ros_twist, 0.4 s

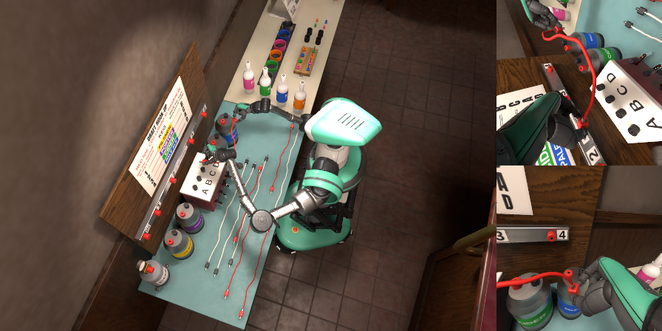R 565 -144 295, 34 38 -86, 84 -54 9, 6, tips 15 31 124, 16 59 125, 6 45 63, -10 43 56, -22 42 51. L 605 193 376, 63 42 -66, -29 91 30, 5, tips 15 -33 124, 15 -61 125, 7 -45 63, -10 -43 56, -22 -42 50. Base. Camera 100 830 1857, 18 -41 -89, -95 -32 -4

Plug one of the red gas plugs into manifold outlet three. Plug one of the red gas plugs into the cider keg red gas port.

right_twist: {linear: {x: 0.092, y: 0.179, z: -0.010}, angular: {x: 0.45, y: -0.13, z: -0.16}}
right_gripper: {position: 0.000}
right_thumb: {thumb_x: 0.000, thumb_y: 0.000, thumb_z: 0.000}
right_index: {index_x: 0.000, index_y: 0.000, index_z: 0.000}
right_middle: {middle_x: 0.000, middle_y: 0.000, middle_z: 0.000}
right_ring: {ring_x: 0.000, ring_y: 0.000, ring_z: 0.000}
right_little: {little_x: 0.000, little_y: 0.000, little_z: 0.000}
left_twist: {linear: {x: 0.114, y: -0.195, z: 0.006}, angular: {x: 0.07, y: 0.09, z: -0.44}}
left_gripper: {position: 0.000}
left_thumb: {thumb_x: 0.000, thumb_y: 0.000, thumb_z: 0.000}
left_index: {index_x: 0.000, index_y: 0.000, index_z: 0.000}
left_middle: {middle_x: 0.000, middle_y: 0.000, middle_z: 0.000}
left_ring: {ring_x: 0.000, ring_y: 0.000, ring_z: 0.000}
left_little: {little_x: 0.000, little_y: 0.000, little_z: 0.000}
cmd_vel: {linear: {x: 0.000, y: 0.000}, angular: {z: 0.000}}
